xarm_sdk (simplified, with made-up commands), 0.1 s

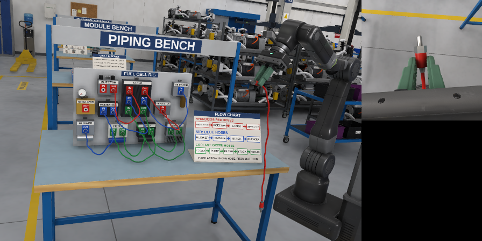R 181 430 580, 13 54 -83, 97 -24 0, 15. Base. Camera -416 1426 753, 66 -69 -30, -69 -71 11
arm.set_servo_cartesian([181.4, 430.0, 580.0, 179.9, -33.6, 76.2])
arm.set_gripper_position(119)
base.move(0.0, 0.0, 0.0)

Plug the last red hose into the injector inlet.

arm.set_servo_cartesian([181.3, 430.0, 580.2, 179.9, -33.7, 76.3])
arm.set_gripper_position(0)
base.move(2.5, 5.8, -0.2)
